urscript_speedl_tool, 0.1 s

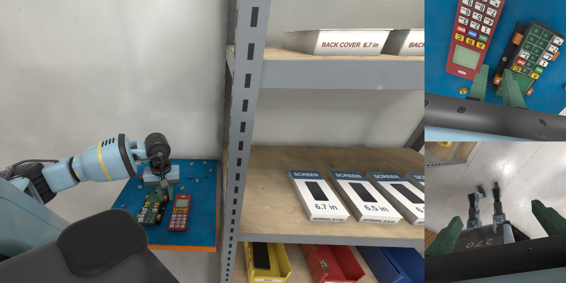R 224 190 -37, 0 100 -1, 78 0 -63, 110. L -166 491 422, 0 100 -4, -99 -1 -13, 23. Base. Head 39 32. Camera 547, 0 52 85, 100 0 0

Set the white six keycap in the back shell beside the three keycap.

speedl(in_tool([0.000, 0.000, 0.000, 0.00, 0.00, 0.00]), a=5) # right
rq_move(0) # right
speedl(in_tool([-0.133, -0.157, -0.007, 0.11, 0.12, -0.64]), a=5) # left
rq_move(202) # left
set_base([0.000, 0.000, 0.00])
set_head([0.00, 0.00])
